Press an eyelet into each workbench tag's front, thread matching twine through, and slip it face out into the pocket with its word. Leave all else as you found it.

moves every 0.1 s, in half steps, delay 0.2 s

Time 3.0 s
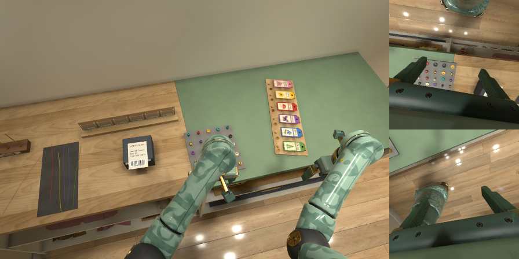C560 R612687317500600500599500513110e571649260 L519680308501600501401501487110e478644251

hold
Le491498506
Le478494515
Le471490518
R499498498
L499498498
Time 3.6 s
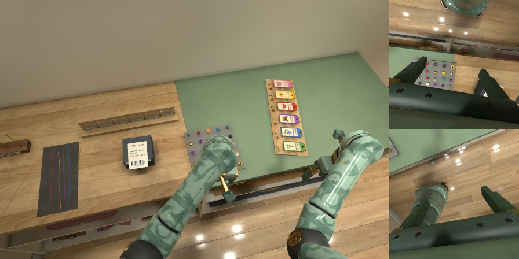C560 R612687317500600500599500513110e571649260 L519680308500600501401500487110e475643253

hold
hold
hold
hold
B503497501
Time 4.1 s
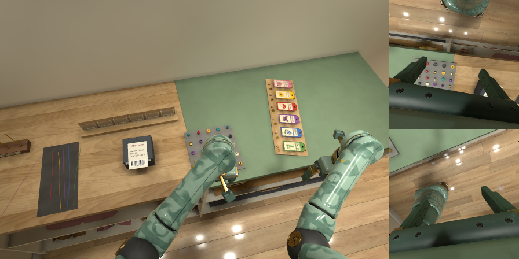C560 R612687317500600500599500513110e571649260 L519680308501600501401501487110e474643253

B506491502
B511485503
B515480504
B519476505
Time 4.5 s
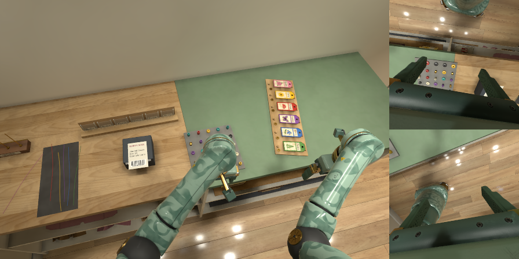C560 R614687320500600500599500513110e573649263 L521680311501600501401501487110e477643256

R501500502 B521471506
B524468506
B527464507
B529462508
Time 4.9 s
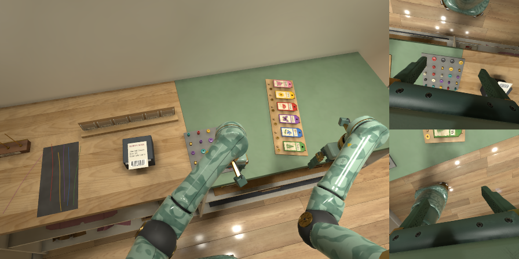C560 R622687332500600500599500515110e583649274 L530680321501600501401501485110e486643265

B530460509
B530460508
B530459508
B530460508
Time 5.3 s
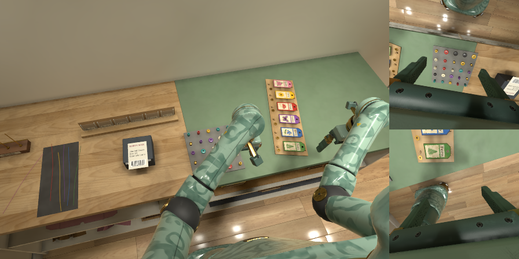C560 R634687349500600500599500517110e596649290 L542680336501600501402501483110e499643279

B530461508
B528463508
B525466507
B522470506
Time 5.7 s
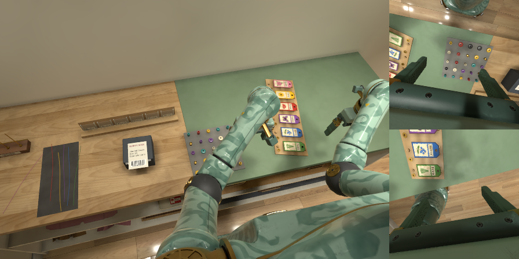C560 R644687364500600500598500519110e605649302 L552680349500600501402501481110e509643290

B520474505
B516479505
B512484504
B508489502
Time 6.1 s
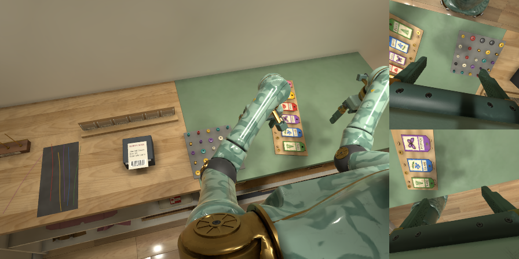C560 R653687378500600500598500521110e617649317 L561680361500600500402500479110e521643303

B504494501
hold
hold
hold
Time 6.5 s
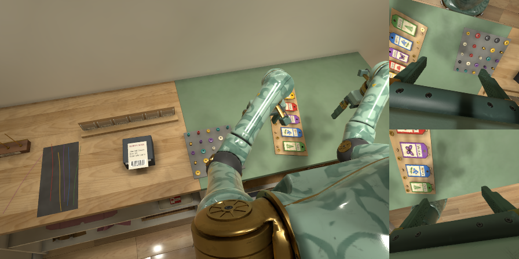C560 R655687381500600500598500522110e619649320 L563680364500600501402500478110e523643305

hold
hold
hold
R507498501500496496500
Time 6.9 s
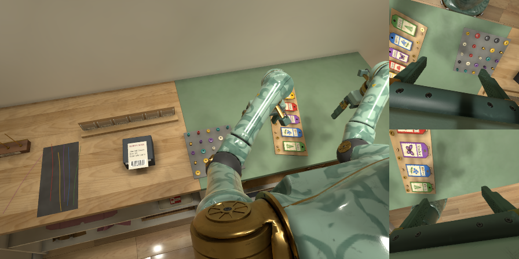C560 R655687381500600500598500522110e619649320 L563680364500600501402501478110e523643305

R524494506499486486500
R546488512493472473500
R566478521491458461500
R587464530485446446500
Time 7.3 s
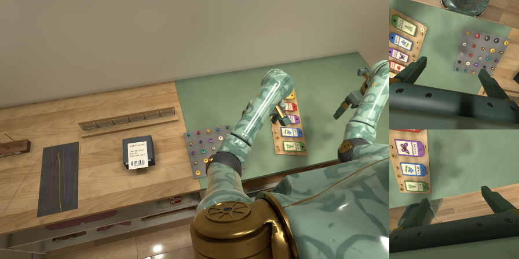C560 R660686382510599499594491532110e621649321 L563680364500600501402501478110e523643305

R604448538478434434500
R615424551466424421500
R620396564452418407500
R615368577438414393500
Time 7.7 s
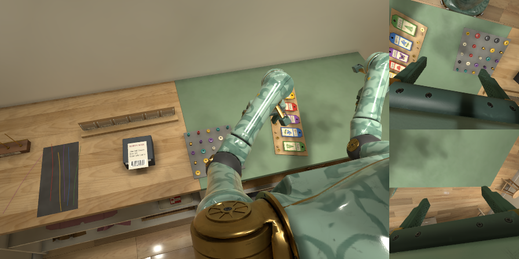C560 R677678389547588497567466566110e627649323 L563680364500600501402501478110e523643305

R595344591422414380500
R564330606404420368500e584482511
R523332618391430356500e592476508
R483356625377444343500e592472504
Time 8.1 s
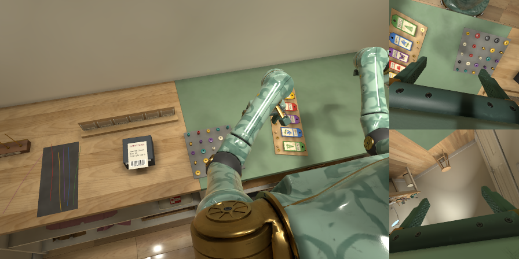C560 R700645409597519516484500599110e645645328 L563680364500600501402501478110e523643305

R447400627370460330500e591466500
R420458623375470322500e590462498
R406512611392470328500e584456499
R404556594411462353500
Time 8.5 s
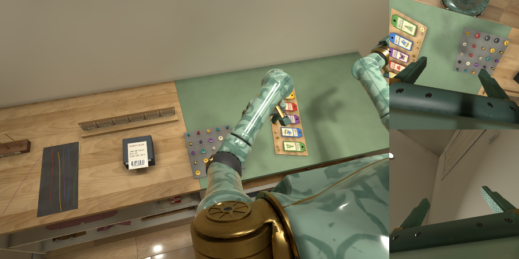C560 R692623435562452562518585549110e663638329 L563680364500600501402501478110e523643305

R414582575424458386500
R438604555428460411500
R477618533426470424500
R524624512426482433500
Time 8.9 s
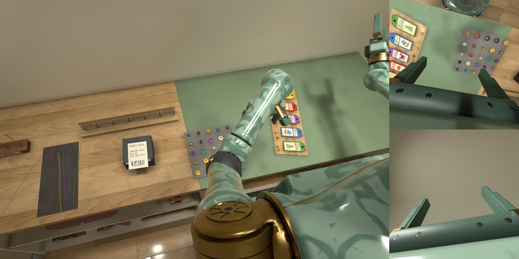C560 R674639452500471596580558518110e673629331 L563680364500600501402501478110e523643305

R568618492430496438500
R602600476438508441500
R621580464445516442500
R628556459453520448500
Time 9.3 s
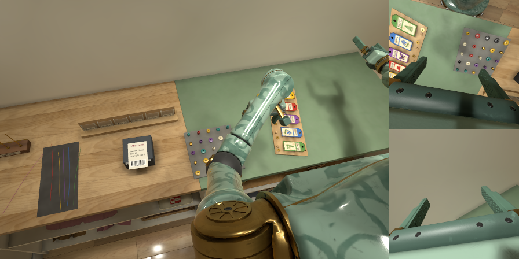C560 R686663451494522597598520501110e680620333 L563680364500600501402501478110e523643305

R627536456462522455500e520478496
R617518458469522461500
R600504464478522468500
R574498470484516476500
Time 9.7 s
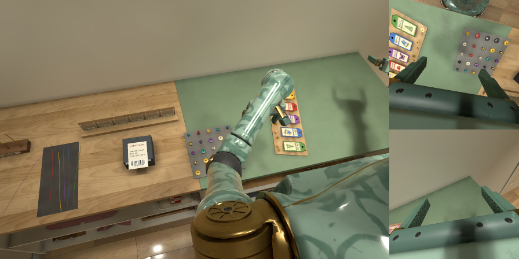C560 R713672443521547586598484485110e684615332 L563680364500600501402501478110e523643305

R548498479490510485500
R524496490494506491500
R507498497
hold
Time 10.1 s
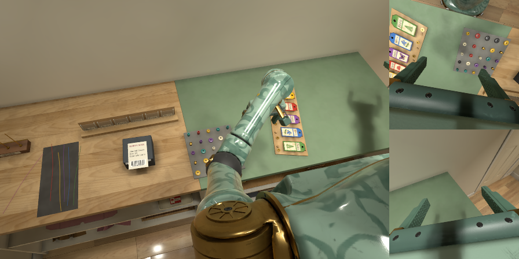C560 R724672438534550579593471479110e686614331 L563680364500600501402501478110e523643305

hold
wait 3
R497498499
hold
hold
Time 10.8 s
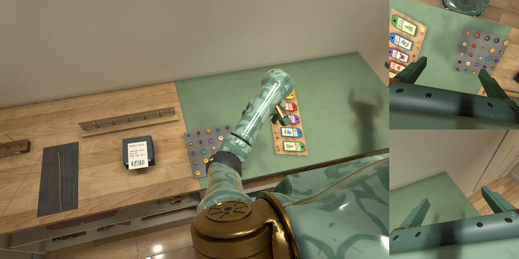C560 R724672438534550579593470479110e686614331 L563680364500600501402501478110e523643305

R473504496496496500500e512490493
R441510493489490500500
R409516489481484501500
R386522485475480503500
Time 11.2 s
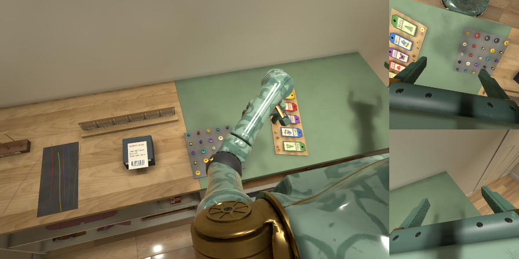C560 R722672438533551579593470480110e687613331 L563680364500600501402501478110e523643305

R373526484472478505500
R369524484471478503500
R369526484471478503500
R369524484471478503500
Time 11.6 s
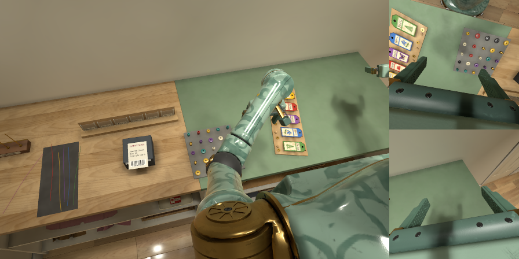C560 R697677435521566572595470499110e689609330 L563680364500600501402501478110e523643305

R369524484471478503500
R370522481471478503500e460502535
R370524481472478505500e455502538
R372522482472478505500
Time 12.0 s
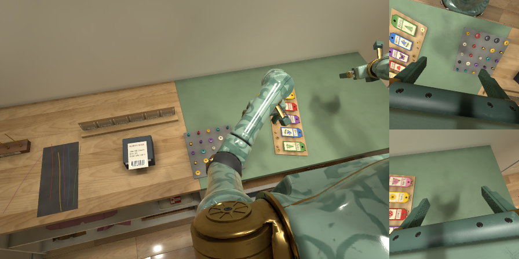C560 R670682432510580560594474520110e683610336 L563680364500600501402501478110e523643305

R372524482471478503500
R372520482473478502500
R371520480473478502500
R373520480471480503500
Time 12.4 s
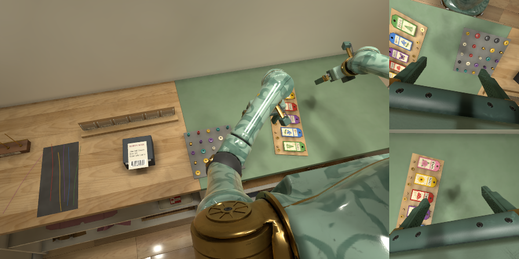C560 R643687428499590543590482540110e670613344 L563680364500600501402501478110e523643305

R374520481471480503500
R383518482475480503500
R406514486480484504500
R435510487486490501500
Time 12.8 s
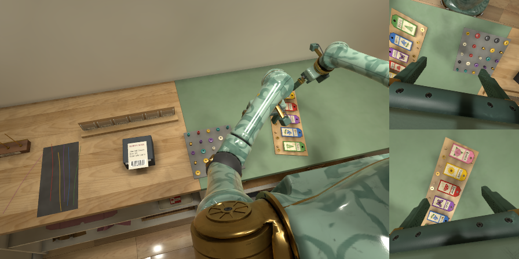C560 R620691425493596526584492554110e654615350 L563680364500600501402501478110e523643305

R467504494494494500500
R490500497
R500498500500500500500
hold
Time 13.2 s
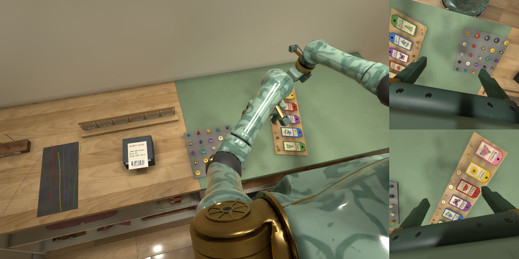C560 R605694423490598514579500561110e638616352 L563680364500600501402501478110e523643305

hold
hold
R502500499 L498498501
L496498506505498502500
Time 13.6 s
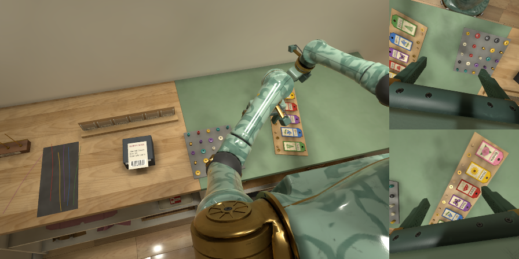C560 R605694423490599514579500561110e637616352 L563680364500600501402501478110e523643305

L493500514509498505500
L488498520513498506500
L485496527518496508500
L480494536525496509500
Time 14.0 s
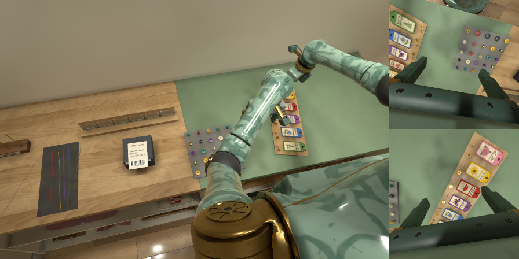C560 R605694423490598514579500561110e637616352 L562680365499600504403500477110e523643305

L477492546530498510500
L474486553535500512500
L471480561542502513500
L471470568547506516500e467496504
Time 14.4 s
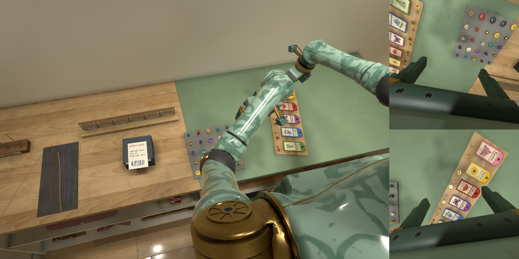C560 R605694423490598514579500561110e638616352 L558679374491597523403497475110e517642307

L474460575552510516500e465494503
L479450577557516518500e461492505
L485436575562524520500e454490503
L495424569565534523500e449488503
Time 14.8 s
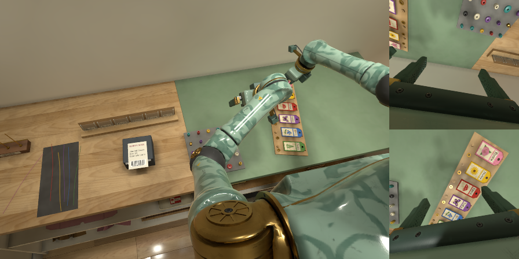C560 R605694423490598514579500561110e638616352 L553673387484585551403495477110e512641308

L510416558568542529500e448484504
L529412545565550534500e448482504
L546410524565558539500e447480502
L565416502564566546500e444478501
